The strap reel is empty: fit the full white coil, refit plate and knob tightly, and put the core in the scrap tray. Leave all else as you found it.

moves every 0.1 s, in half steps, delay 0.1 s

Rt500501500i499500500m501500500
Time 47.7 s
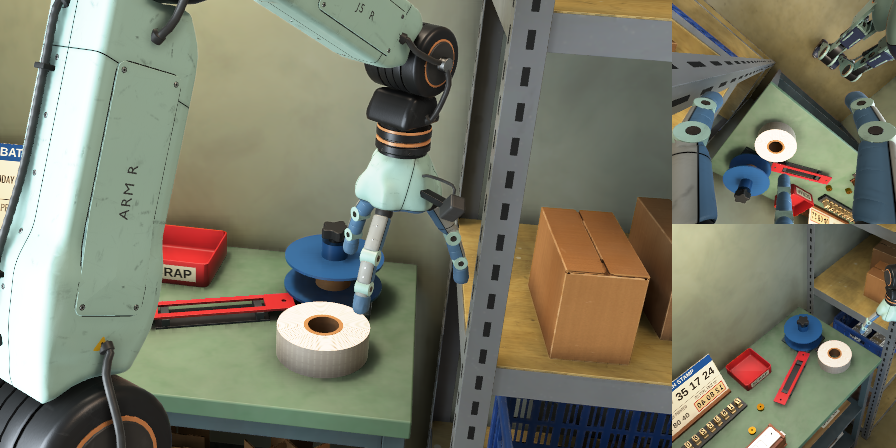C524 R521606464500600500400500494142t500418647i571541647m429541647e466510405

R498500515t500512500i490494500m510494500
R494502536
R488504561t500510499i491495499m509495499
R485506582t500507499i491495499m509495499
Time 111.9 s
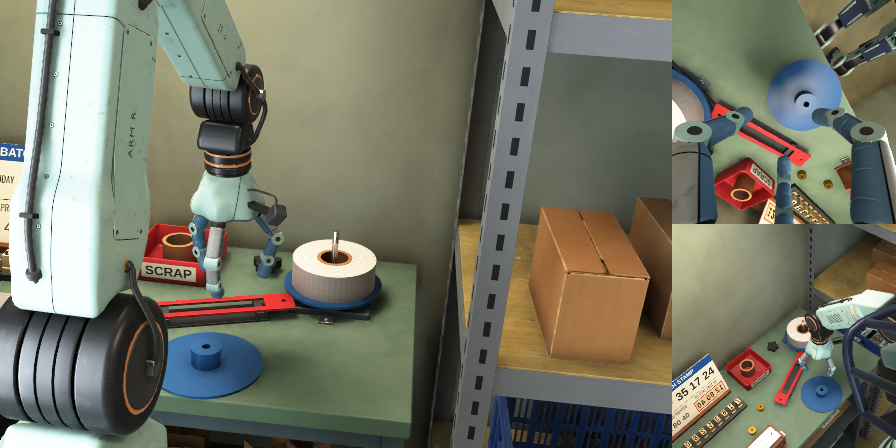C524 R468629498501600501405501469074t500453647i538522647m461522647e452510434

R472542469t500505499i494496499m506497499
R488538488t500502500i505503501m496503501
R498522496
Ri507504501
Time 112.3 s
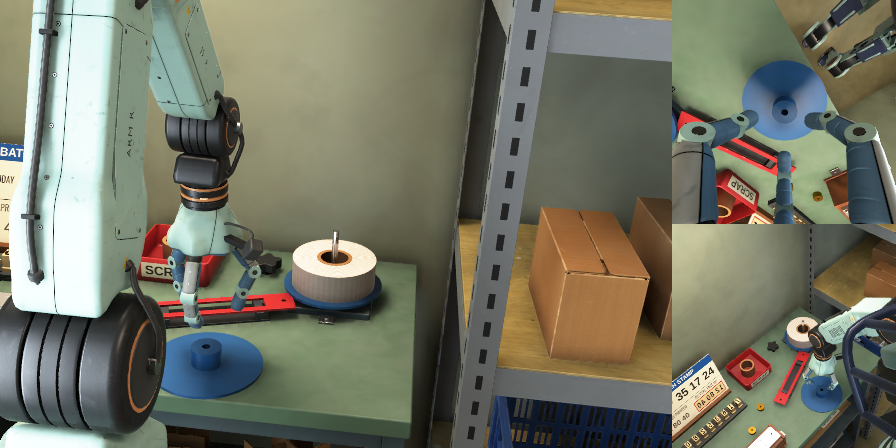C524 R463637492500600500405500469063t500458646i533519646m467519646e451510434

Rm497501500
R500500500
R499504502t500504500i496498500m504497500
R500520500t500508499i489494498m511493498
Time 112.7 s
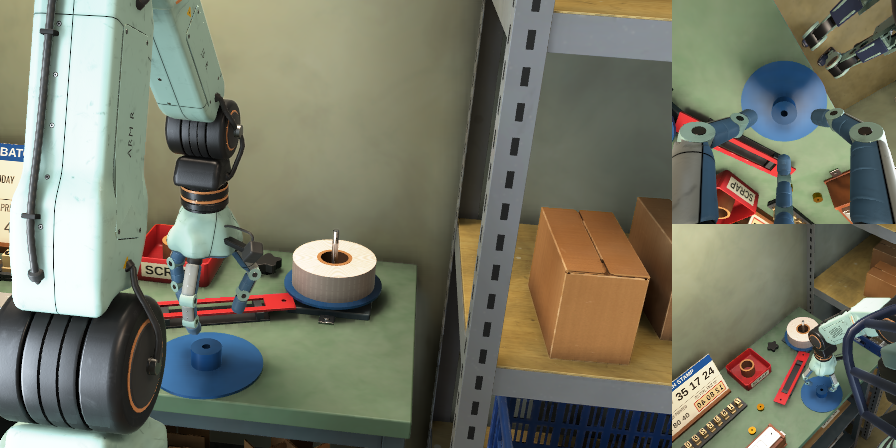C524 R463637492500600500405500469069t500458646i537522647m463521647e451510434

R500540500t500504500i496498500m504498500
R500556500t500511498i486492496m514492496
R500560500t500499501i503501501m497502501
R500552500t500497501
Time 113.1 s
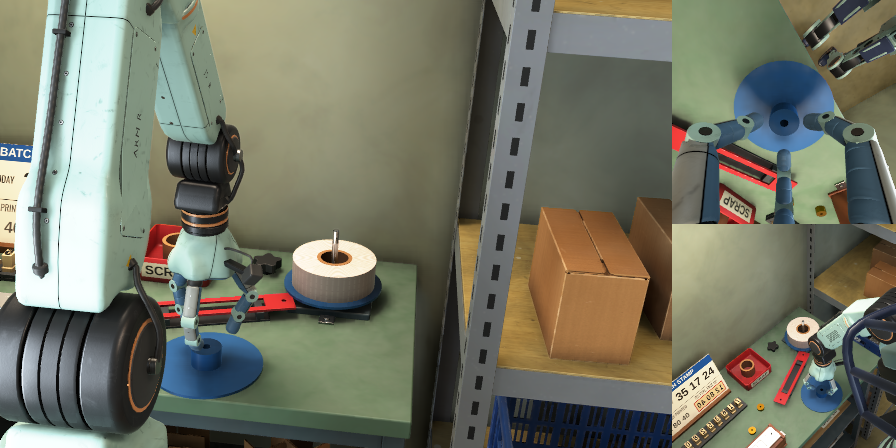C524 R463647492500600500405500469046t500467645i526515645m474515645e452513441

R500536500
R500518500
hold
hold
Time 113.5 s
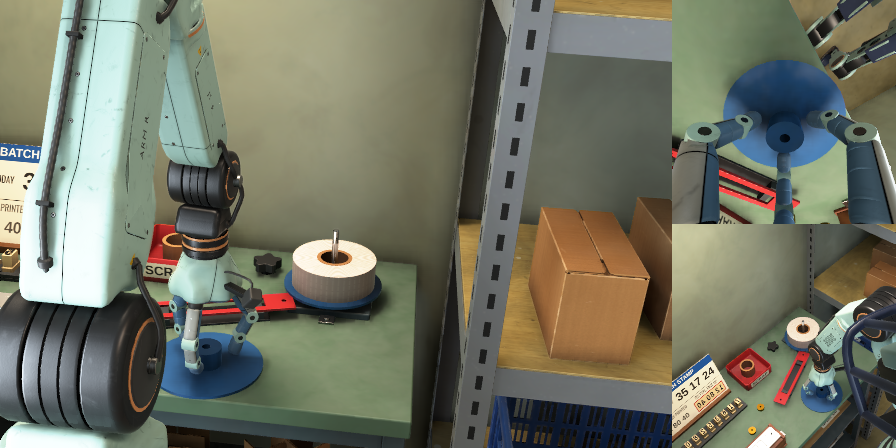C524 R463653492500600500405500469059t500462647i533519647m467519647e453516448

hold
Rt500505500i495498500m505497500
hold
Rt500505500i495497500m505497500
Rt500505500i496497500m505497500
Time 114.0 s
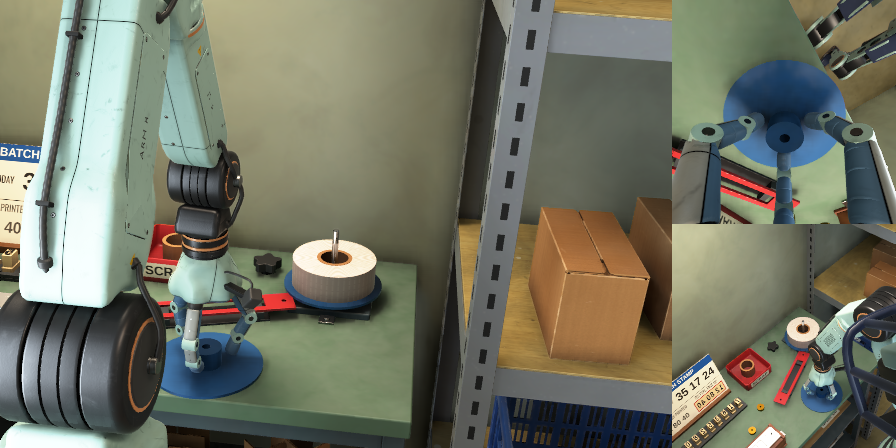C524 R463653492500600500405500469051t500467647i529517647m471517647e453516448

Rt500505500i496497500m505497500
Rt500505500i496497500m505497500
Rt500505500i495497500m505497500
Rt500505500i498499500m505497500
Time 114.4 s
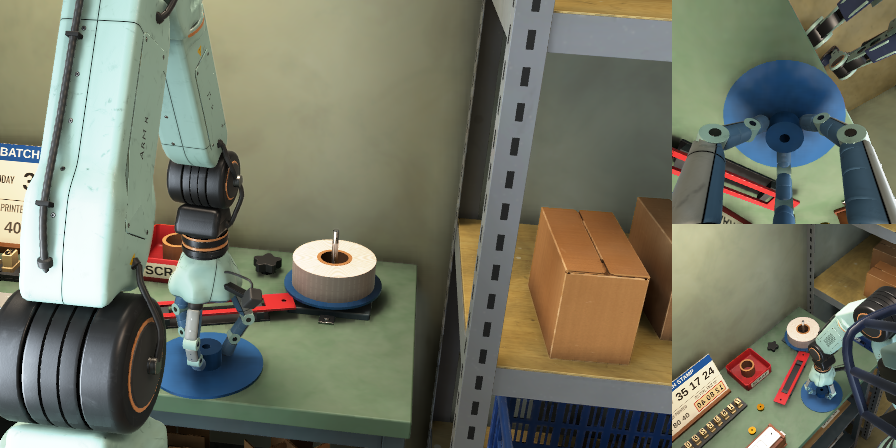C524 R463653492500600500405500469039t500473647i525514647m477513647e453516448

Rt500503500i500500499m501500500
Rt500512495i484491493m516491492
Rt500523488i469482482m530483481
Rt500532481i461477471m539477469
R500488500t500531482m538478471
R500466500t500530482i463478472
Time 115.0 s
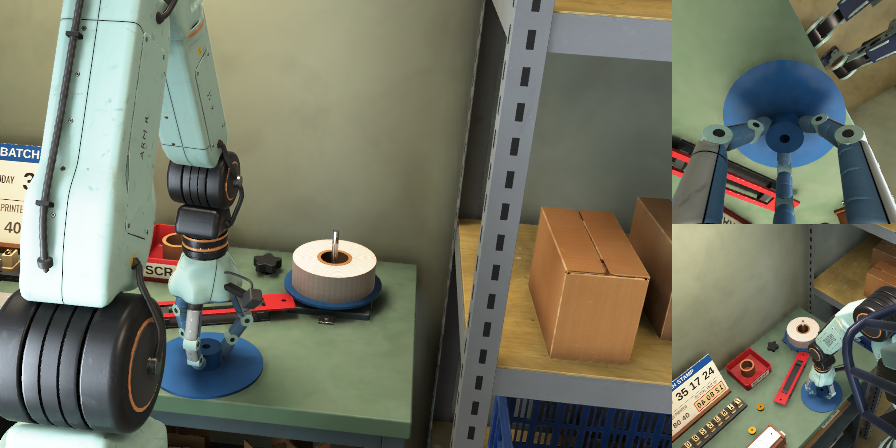C524 R463654492500600500405500469033t500476646i522513646m479513646e453516448

R506440506m536477471
R514418516
R525414532
R540420546
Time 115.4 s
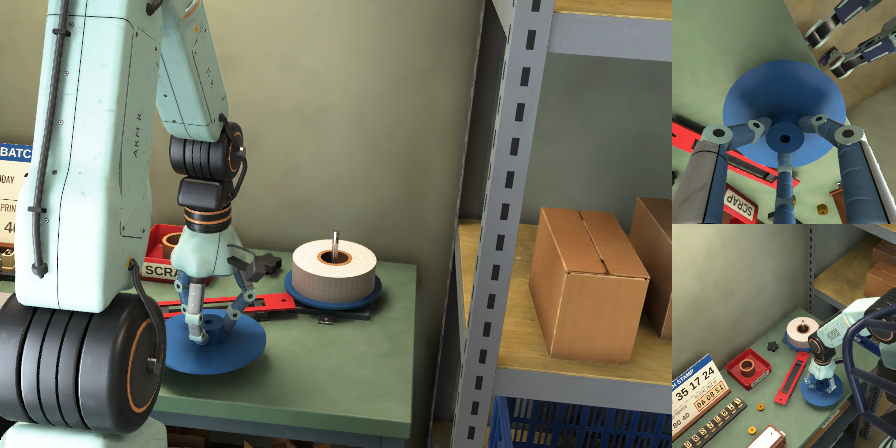C524 R464642494500600500405500469033t500477646i522514646m480513646e452512439

R551434559
R555446567
R560456570
R562466571
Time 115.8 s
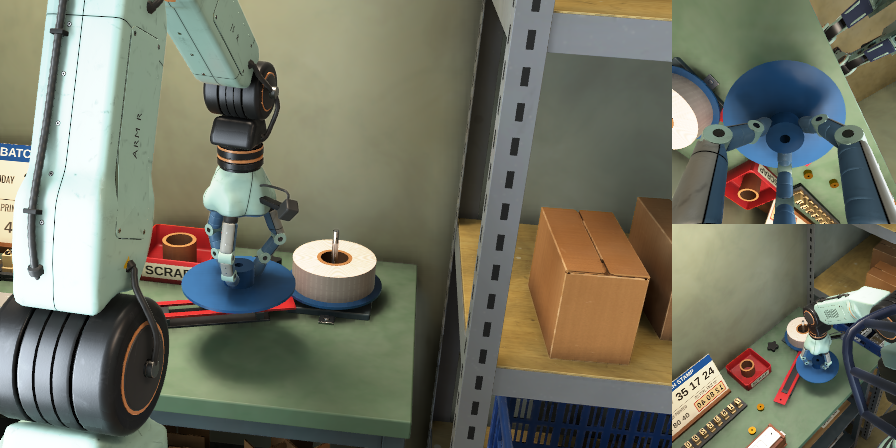C524 R474626506500600500405500469033t500477646i522514646m480513646e454512439

R563470574
R564470575
R564474575
R564478575
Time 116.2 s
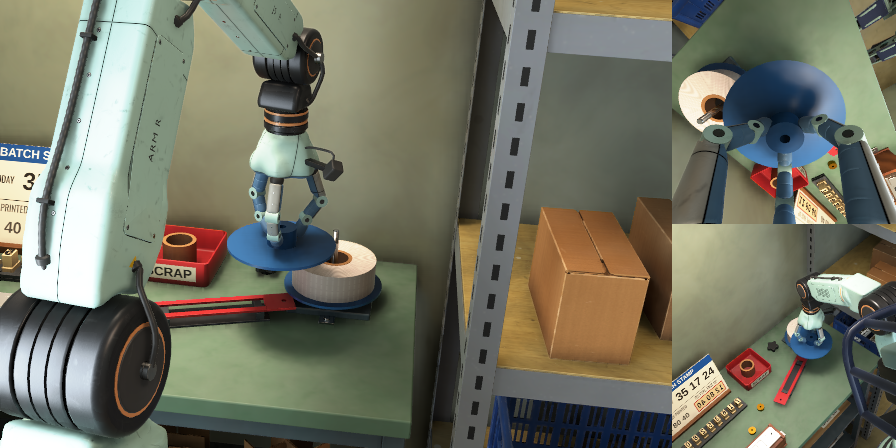C524 R488619522500600500405500469033t500477646i522514646m480513646e460518449

R563484574
R563494574
R549508558
R532522536
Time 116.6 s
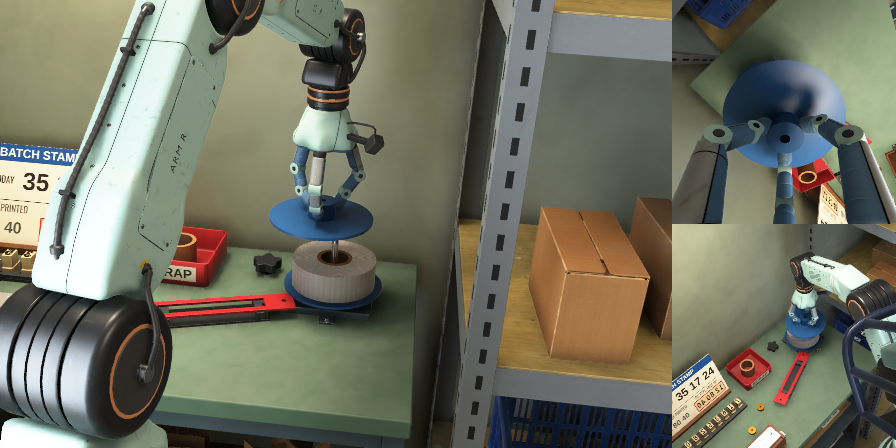C524 R502616538500600499405500469033t500477646i522514646m480513646e468529462

R514520516
R504508505
hold
hold
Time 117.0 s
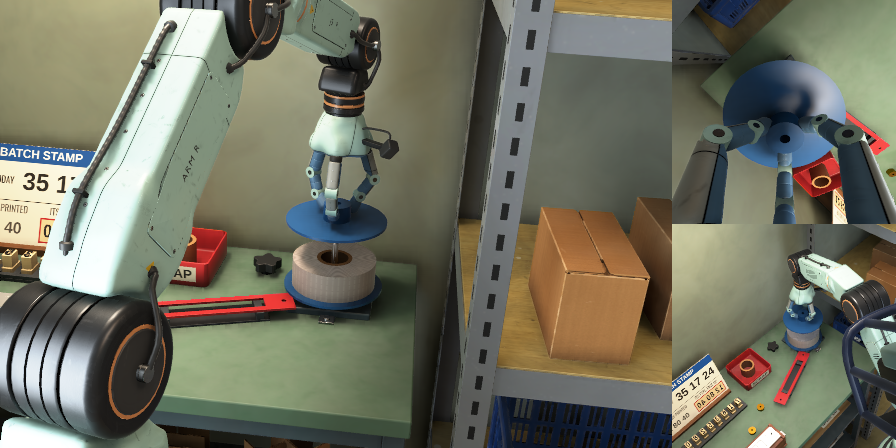C524 R506620543500600500405500469033t500477646i522514646m480513646e472534467

R498508499
R498518499
R500522500
R500522500i463476472m536476471
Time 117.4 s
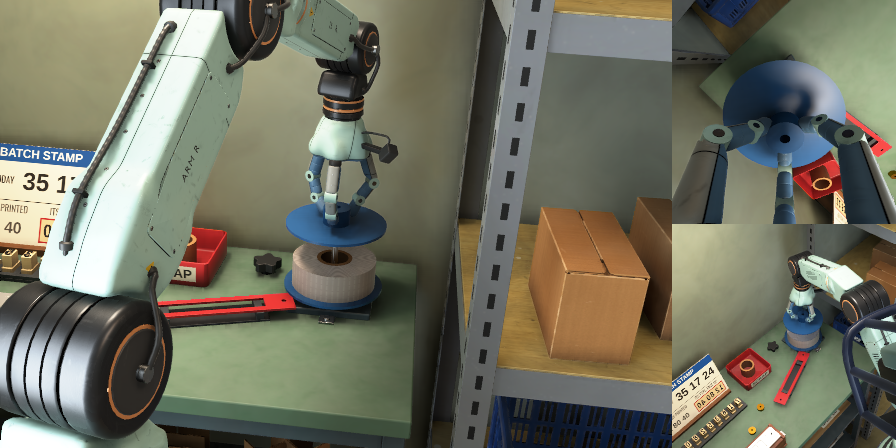C524 R506622543500600500405500469033t500477646i522514646m480513646e472535467

R500524500
R500526500
R500536500
R500542500
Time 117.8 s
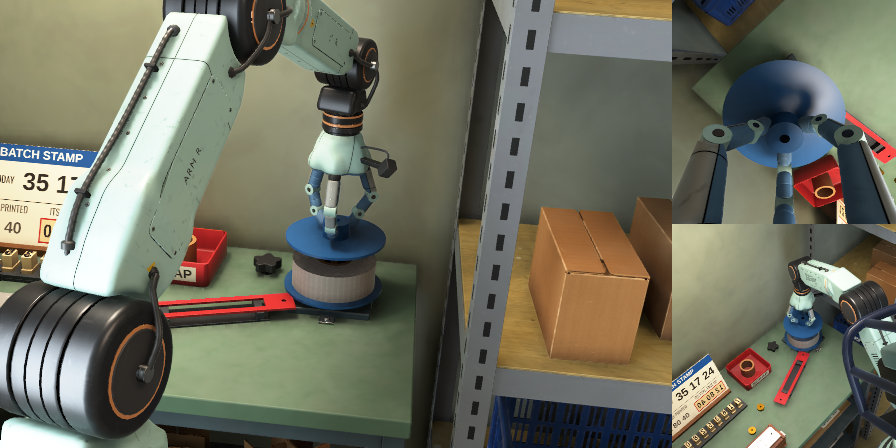C524 R506628543500600500405500469033t500476646i522513646m479512646e472536468

R500538500
R498524499
R498512499
hold
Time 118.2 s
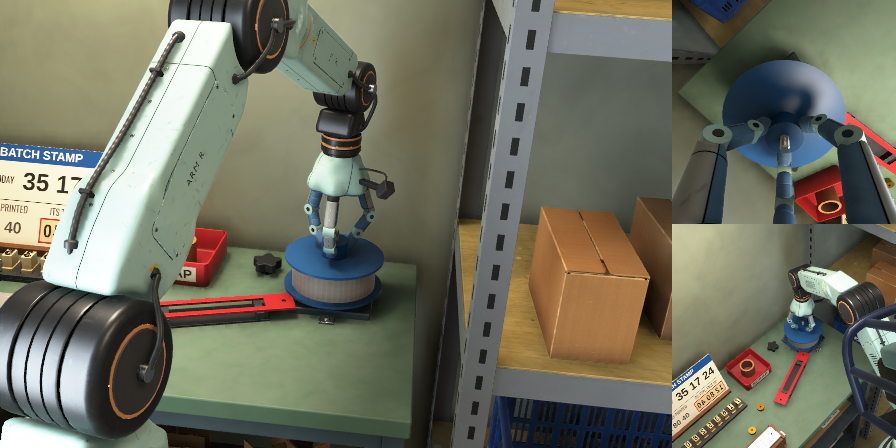C524 R506636543500600500405500469033t500476646i522513646m480512646e473539470

hold
Rt500524488i471482482m529481481
R500504500500502500500t500508497i489493496m511493496
Rt500499500i501500500m499500500
R502500501t500497500i502502500m497501500
